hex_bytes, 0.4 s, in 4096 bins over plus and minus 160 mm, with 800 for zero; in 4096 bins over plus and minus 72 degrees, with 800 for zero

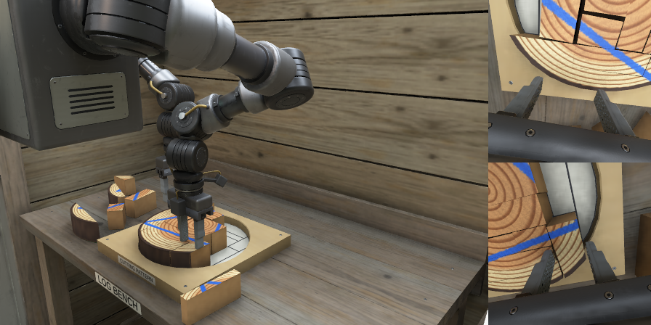R -132 465 915, -1 100 0, 73 1 -69, 45. L -199 447 1167, 0 100 0, -75 0 -66, 73. Base. Camera 556, 0 29 96, 100 1 0

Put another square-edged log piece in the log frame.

6B2AD57407FD7FF821A954A0AED8038007FF50E556800800800
